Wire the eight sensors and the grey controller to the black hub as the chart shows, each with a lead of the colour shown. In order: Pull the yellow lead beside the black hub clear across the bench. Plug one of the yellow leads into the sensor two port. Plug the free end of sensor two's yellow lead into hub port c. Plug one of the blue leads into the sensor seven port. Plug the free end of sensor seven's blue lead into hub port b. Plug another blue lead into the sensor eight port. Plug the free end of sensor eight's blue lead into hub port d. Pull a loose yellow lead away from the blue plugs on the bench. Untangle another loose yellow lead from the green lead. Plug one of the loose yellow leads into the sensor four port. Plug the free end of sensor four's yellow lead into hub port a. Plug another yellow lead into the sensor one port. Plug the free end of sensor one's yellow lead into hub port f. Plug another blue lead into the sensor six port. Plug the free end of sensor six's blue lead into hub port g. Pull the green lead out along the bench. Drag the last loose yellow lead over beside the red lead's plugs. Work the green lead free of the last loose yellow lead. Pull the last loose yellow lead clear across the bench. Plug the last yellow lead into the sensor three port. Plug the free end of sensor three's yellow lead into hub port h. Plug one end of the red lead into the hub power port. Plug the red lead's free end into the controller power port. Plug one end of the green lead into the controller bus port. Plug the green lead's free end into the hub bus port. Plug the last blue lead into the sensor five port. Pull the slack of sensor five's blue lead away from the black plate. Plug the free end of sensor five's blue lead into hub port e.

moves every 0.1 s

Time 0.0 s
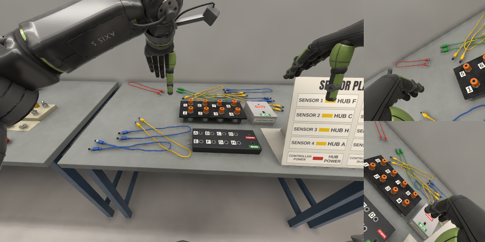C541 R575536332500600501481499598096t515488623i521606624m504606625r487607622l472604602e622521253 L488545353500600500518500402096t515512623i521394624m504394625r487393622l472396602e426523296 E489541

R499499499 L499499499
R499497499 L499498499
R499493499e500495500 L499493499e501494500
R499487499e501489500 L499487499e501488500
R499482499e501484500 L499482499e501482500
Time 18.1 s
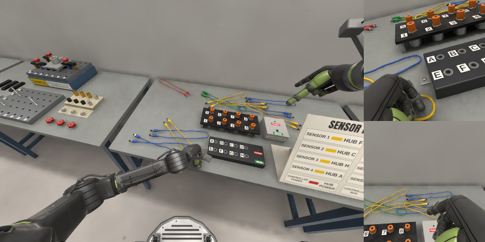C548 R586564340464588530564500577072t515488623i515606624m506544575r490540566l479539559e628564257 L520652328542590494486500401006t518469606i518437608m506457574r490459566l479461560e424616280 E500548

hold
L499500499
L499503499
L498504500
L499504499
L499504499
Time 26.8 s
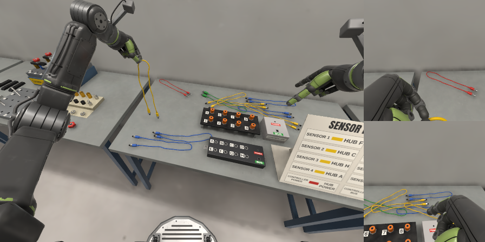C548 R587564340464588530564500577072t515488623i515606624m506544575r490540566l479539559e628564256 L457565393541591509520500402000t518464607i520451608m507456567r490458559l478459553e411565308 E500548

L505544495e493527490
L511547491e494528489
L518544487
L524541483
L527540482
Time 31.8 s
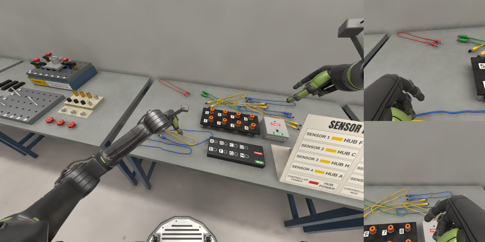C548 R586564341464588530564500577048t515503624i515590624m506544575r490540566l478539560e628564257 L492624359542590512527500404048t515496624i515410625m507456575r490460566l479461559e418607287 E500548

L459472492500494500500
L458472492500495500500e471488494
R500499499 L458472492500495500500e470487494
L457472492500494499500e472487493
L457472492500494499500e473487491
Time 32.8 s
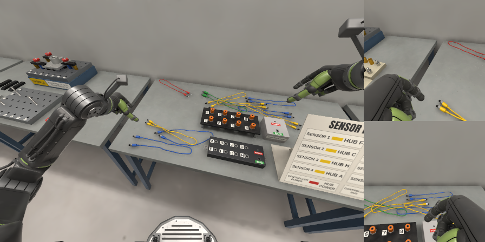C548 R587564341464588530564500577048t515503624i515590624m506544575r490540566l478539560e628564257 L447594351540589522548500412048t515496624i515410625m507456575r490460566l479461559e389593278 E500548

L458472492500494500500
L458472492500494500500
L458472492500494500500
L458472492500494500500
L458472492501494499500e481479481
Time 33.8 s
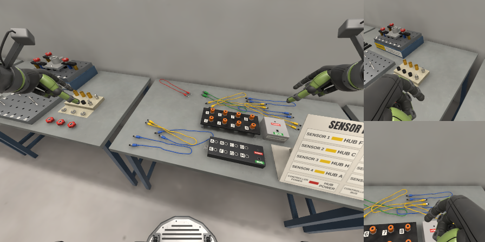C548 R587564341464588530564500577048t515503624i515590624m506544575r490540566l478539560e628564257 L408568345537588530564500423048t515496624i515410625m507456575r490460566l479461559e372575263 E500548

hold
L500499498
L500499498
hold
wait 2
R501499499 L501500499
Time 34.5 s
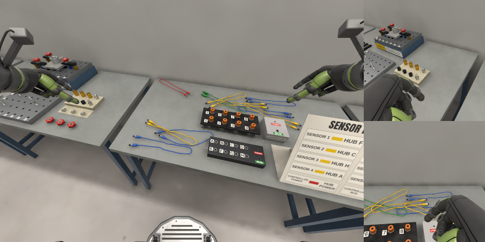C548 R587564341464588530564500577048t515503624i515590624m506544575r490540566l478539560e628564257 L407568345536588530564500423048t515496624i515410625m507456575r490460566l479461559e372575263 E500548

hold
hold
hold
B501502500
B505512501
R499499499 B511526503
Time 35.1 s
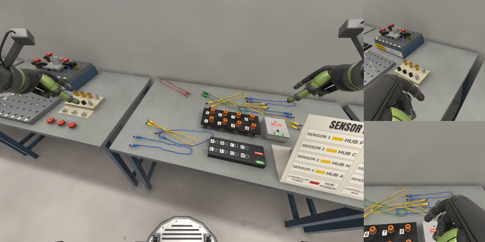C548 R587565341464588530564500577048t515503624i515590624m506544575r490540566l478539560e626564258 L407568345536588530564500423048t515496624i515410625m507456575r490460566l479461559e370575263 E500548

B516539504
B519547505
B520548505
B518543504
B514533503
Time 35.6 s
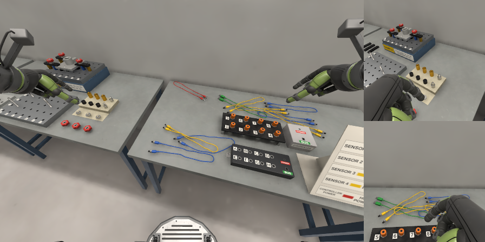C548 R587564341465589530564500577048t515503624i515590624m506544575r490540566l478539560e631564256 L408569345537588530564499423048t515496624i515410625m507456575r490460566l479461559e374575262 E500548

B507518501
hold
hold
hold
hold
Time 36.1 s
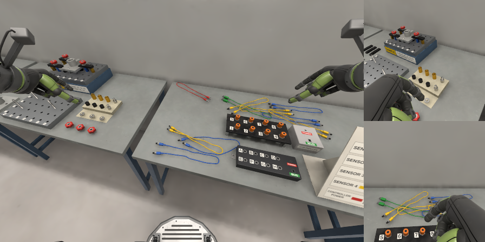C548 R587564341464588530564500576048t515503624i515590624m506544575r490540566l478539560e627564256 L408568345536588530564501423048t515496624i515410625m507456575r490460566l479461559e371575264 E500548

hold
hold
hold
hold
hold
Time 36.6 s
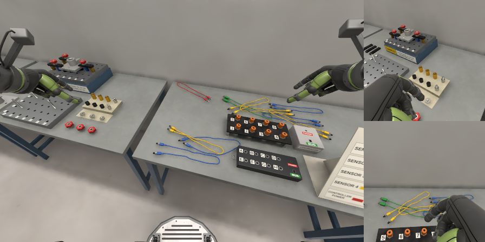C548 R587564341464588530564500577048t515503624i515590624m506544575r490540566l478539560e629564256 L408569345536588530564500423048t515496624i515410625m507456575r490460566l479461559e372575263 E500548

hold
R488507503500499500500
R476515506500498500500
R467522508500497500500
R461526510500496500500
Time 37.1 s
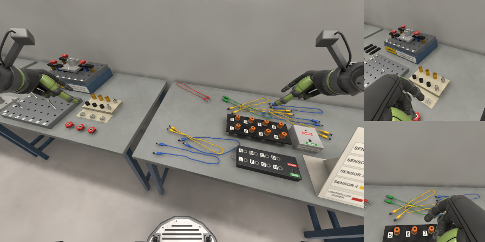C548 R578571343463588529562500578049t515503624i515590624m506544575r490540566l478539560e625569263 L408568345536588530564500423048t515496624i515410625m507456575r490460566l479461559e372575263 E500548

R459527510500496500500
R459527510501497500500
R459527510501497500500
R460527510500496500500
R460527510500496500500
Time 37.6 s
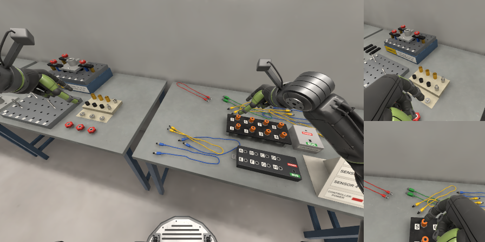C548 R556586350461588526557500583049t515503624i515590624m506544575r490540566l478539560e614582277 L408568345536588530564500423048t515496624i515410625m507456575r490460566l479461559e372575263 E500548

R460527510500496500500
R459527510501496500500
R460527510501496500500
R460528510500497500500e473515515
R460528510500497500500
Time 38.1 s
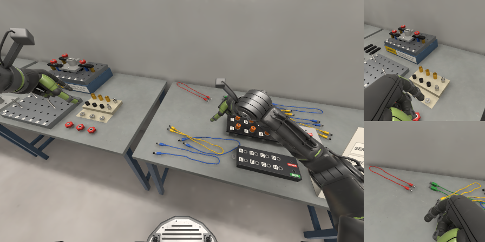C548 R533602356460589523550500586049t515503624i515590624m506544575r490540566l478539560e599592286 L408569345536588530564500423048t515496624i515410625m507456575r490460566l479461559e372575262 E500548

R460527510501496501500
R460527510500496501500
R461527510500497500500
R461527511501497500500
R461527511501496500500e470508508
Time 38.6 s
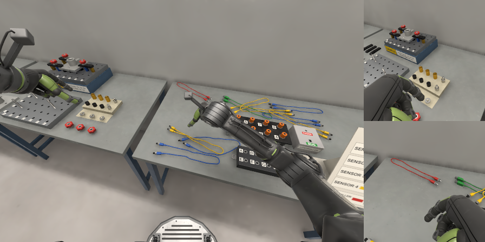C548 R511618362458588521544500590049t515503624i515590624m506544575r490540566l478539560e582600291 L408569345536588530564500423048t515496624i515410625m507456575r490460566l479461559e372575262 E500548

R462528510501496500500e471507507
R466532509501497501500e472508504
R471536508500498501500
R482531506
R493524503
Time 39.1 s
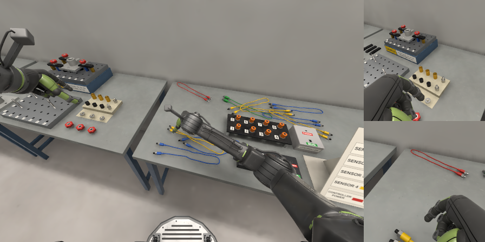C548 R493636367457588518539500592049t515503624i515590624m506544575r490540566l478539560e568605293 L408569345536588530564500423048t515496624i515410625m507456575r490460566l479461559e372575262 E500548

R499514500
hold
hold
hold
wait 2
R502498500
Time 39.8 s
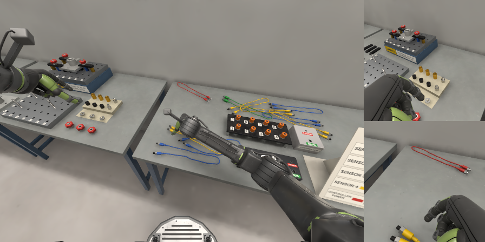C548 R493640367457588518539500592049t515503624i515590624m506544575r490540566l478539560e567606292 L408569345536588530564500423048t515496624i515410625m507456575r490460566l479461559e372575262 E500548

hold
hold
hold
R487504498500502500500
R471510497500503500500
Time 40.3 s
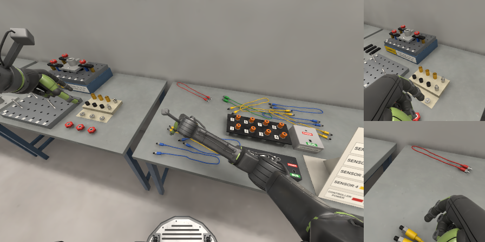C548 R488641367457588519541500591049t515503624i515590624m506544575r490540566l478539560e565606292 L408568345536588530564500423048t515496624i515410625m507456575r490460566l479461559e372575262 E500548

R462517496500504500500e462503502
R464521497501504500500
R478518498
R494512499500501500500
R504505504
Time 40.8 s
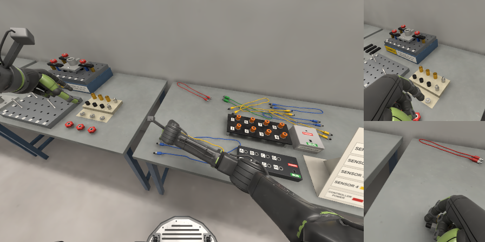C548 R477650367458588521545500589049t515503624i515590624m506544575r490540566l478539560e551608292 L408568345536588530564500423048t515496624i515410625m507456575r490460566l479461559e373575263 E500548

R506501508
R507499510
R506499510
R505499507
R502499501t499501500
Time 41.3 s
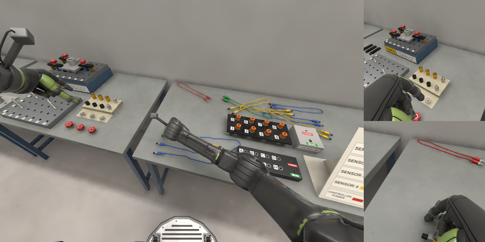C548 R479651372458588521545500589049t516503624i515590624m506544575r490540566l478539560e550606293 L408568345536588530564500423048t515496624i515410625m507456575r490460566l479461559e373575263 E500548

R501499492t499502500
R501498484
R507498485
R512499491
R512499500t500499500e510498501
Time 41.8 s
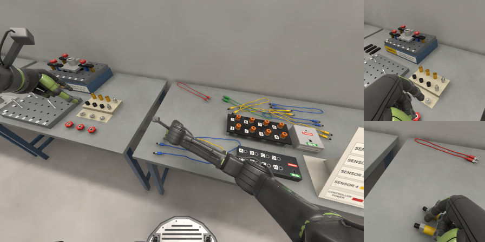C548 R482650367458588521545500589048t515504624i515590624m506544575r490540566l478539560e554609291 L408568345536588530564500423048t515496624i515410625m507456575r490460566l479461559e372575263 E500548

R509499508
R508498512
R506498511
R506498511
R506498509
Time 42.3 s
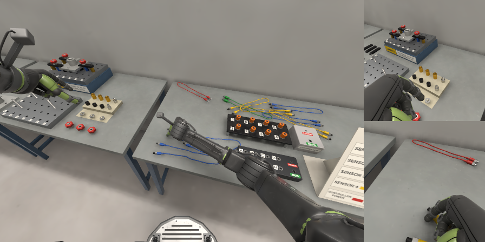C548 R486650373458588521545500589049t515503624i515590624m506544575r490540566l478539560e556607293 L408569345536588530564500423048t515496624i515410625m507456575r490460566l479461559e372575262 E500548

R505497499
R503497490
R501498490
hold
hold
hold
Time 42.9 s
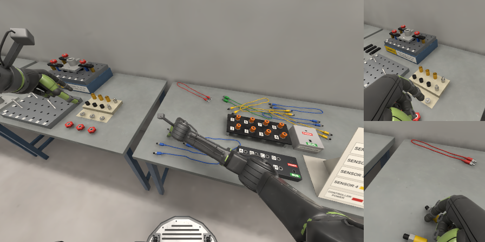C548 R486650371458588521545500589049t515503624i515590624m506544575r490540566l478539560e557608292 L408569345536588530564500423048t515496624i515410625m507456575r490460566l479461559e372575262 E500548

R502499499500498500500t501505496i500492490
R502499499500497500500t501511488i501488483
R502499499t501511484i501490485
R501499499500499501500t500510487i501491493
Rt500510494i501490499
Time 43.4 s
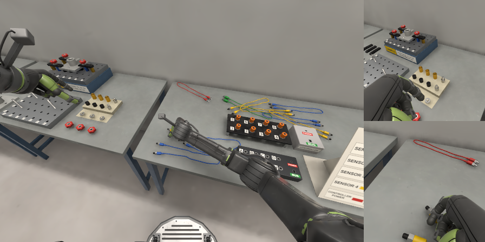C548 R487650370457588520542500591028t516516608i516575608m506544575r490540566l478539560e558608292 L408569345536588530564500423048t515496624i515410625m507456575r490460566l479461559e372575262 E500548

Rt501510498i501495500
Rt501503500i501496500
Ri500498500
Rt500499500
Rt500503500
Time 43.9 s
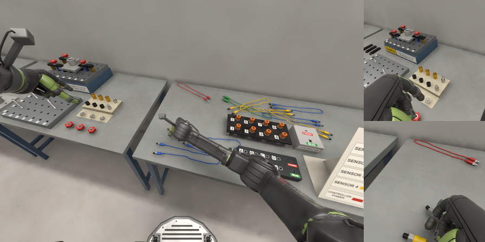C548 R487650370457588520542500591018t517523607i517568608m506544575r490540566l478539560e559608292 L408569345536588530564500423048t515496624i515410625m507456575r490460566l479461559e372575262 E500548

Rt499501499i500498499m500500499r500500499
Rt500504498i501495498m500500498r500501498l500500498
R500500499t500501499i500498499m500500499r500500499l501500500
R500501499t501504499i501497499m500500499r500500499l501500499
R499502499t500500501i499503501m500500501r500500501l500500501
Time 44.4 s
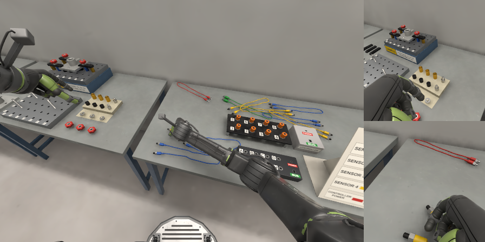C548 R486651370457588520542500591012t517527605i518564607m507544573r490540565l479539559e558608292 L408569345536588530564500423048t515496624i515410625m507456575r490460566l479461559e372575262 E500548

R499502500
Ri499503501
hold
hold
R502500499501500500500
R502502499
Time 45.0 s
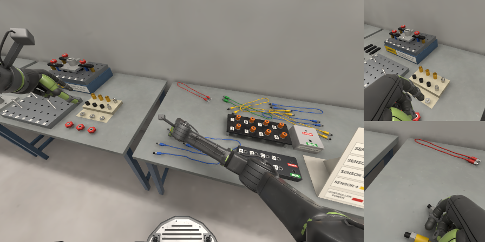C548 R486652371457588520542500591014t517527606i517567608m507544574r490540566l478539560e558608292 L408569345536588530564500423048t515496624i515410625m507456575r490460566l479461559e372575262 E500548

R501503498
R500504499
R501504499
R501504499
R501505499
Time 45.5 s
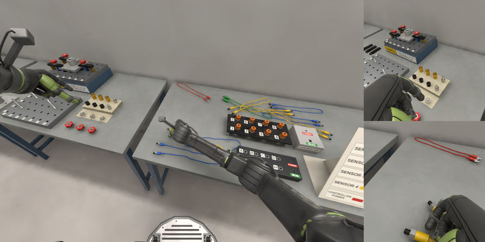C548 R486654371457588520542500591014t517527606i517567608m507544574r490540566l478539560e557609291 L408569345536588530564500423048t515496624i515410625m507456575r490460566l479461559e372575262 E500548

R501505499
R501505499
R501499499
R501498499
hold
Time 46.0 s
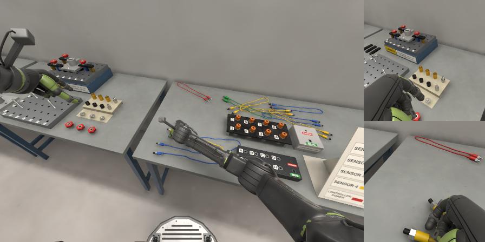C548 R486655371457588520542500591014t517527606i517567608m507544574r490540566l478539560e557609291 L408569345536588530564500423048t515496624i515410625m507456575r490460566l479461559e372575263 E500548

hold
hold
hold
Rt500505500i500495500
Ri501495500
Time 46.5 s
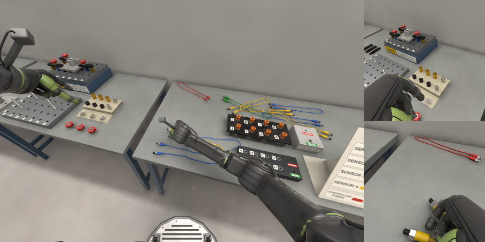C548 R486655371457588520542500591012t517528606i517566608m507544574r490540566l478539560e557609291 L408569345536588530564500423048t515496624i515410625m507456575r490460566l479461559e372575262 E500548

Ri501495500
Ri501495500
Rt500501500i500495500
Rt500502500i500495500
Rt501503500i500499500
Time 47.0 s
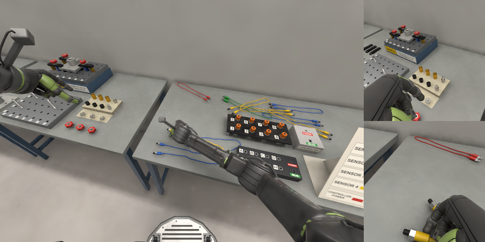C548 R486655371457588520542500591004t517532607i518558608m507544574r490540566l478539560e557609291 L408569345536588530564500423048t515496624i515410625m507456575r490460566l479461559e372575262 E500548

Rt501501499i501498499
R501500499t501504498i501495498m500500498r500500498l500500498
Rt500506497i501492496m500500497r500500497l501500497
R500500499m500500497
Rm500500497r500500497l501501497
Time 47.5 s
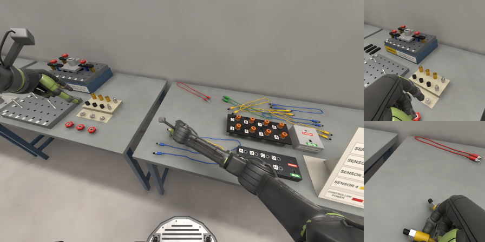C548 R486655371457588520542500591002t518533606i518557608m507544571r490540563l479539557e557609291 L408569345536588530564500423048t515496624i515410625m507456575r490460566l479461559e372575262 E500548

R501500499m500500497r500500497
Rm500500497l500500498
Rm500500497r500500497l500500498
R501501499
Rt500506497m500500497r499501497l500501498
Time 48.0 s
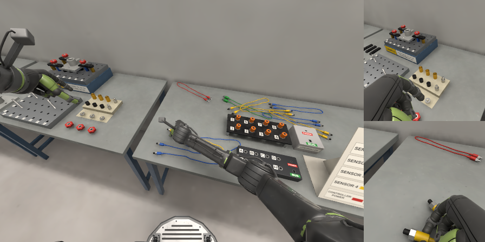C548 R486655371457588520542500591002t518534606i518557608m507544567r491540559l479540554e557609291 L408569345536588530564500423048t515496624i515410625m507456575r490460566l479461559e372575263 E500548

R501500499
hold
Rm500501498r500501498l500501499
hold
hold
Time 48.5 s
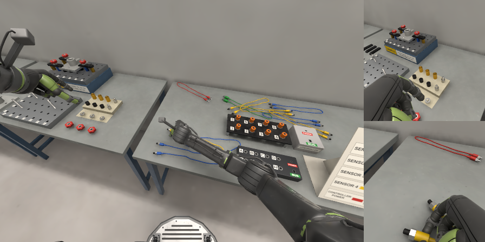C548 R486655371457588520542500591002t518534606i518557608m507545563r490542556l478541552e557609291 L408569345536588530564500423048t515496624i515410625m507456575r490460566l479461559e372575263 E500548

Rr500502499l500500499
R501494499t501509496i502490495r500501500
R501480499t502514493i503486492l501500500
R502463499500499499500t502515492i503485491
R504452499500498499500
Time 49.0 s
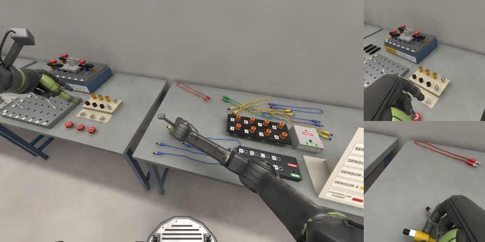C548 R486647370458588520542500591002t518534606i519557607m507545563r490543556l479542551e558608292 L408569345536588530564500423048t515496624i515410625m507456575r490460566l479461559e372575262 E500548

R509448499499496498500e513482516
R516449499497491496500e519476518
R523451499495487494500e523474517
R527453499494485493500e524472516
R528455499494484493500e523470515
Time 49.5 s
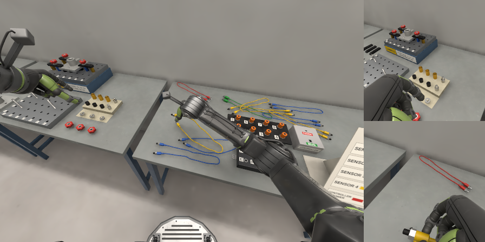C548 R495621370463593507525503597002t518534606i519557608m507545563r490543556l479542551e569596300 L408569345536588530564500423048t515496624i515410625m507456575r490460566l479461559e372575262 E500548

R529456499495483493500
R529459499495483493500
R529464499496483493500
R530471499498482494500
R530478498500482495500
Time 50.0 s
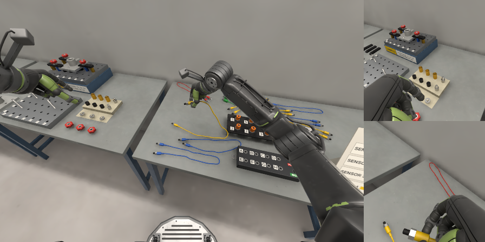C548 R511601369476596490494508599002t518534606i519557608m507545563r490543556l479542551e580581304 L408569345536588530564500423048t515496624i515410625m507456575r490460566l479461559e372575262 E500548

R529485498502482496500
R528491498504482497500
R528497497505482498500
R528499497505483498500
R528499497505483497500
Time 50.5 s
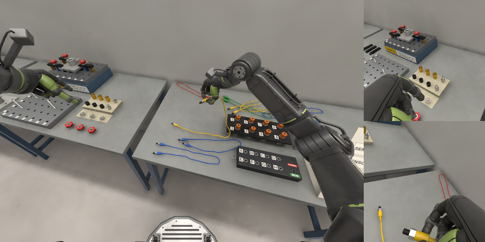C548 R527597368485598491462503592002t518534606i519557608m507545563r490543556l479542551e592579300 L408569345536588530564500423048t515496624i515410625m507456575r490460566l479461559e372575262 E500548

R527499497506483497500
R526499496508483498500
R526499496509484498500
R525499496510485497500
R524499496511486496500
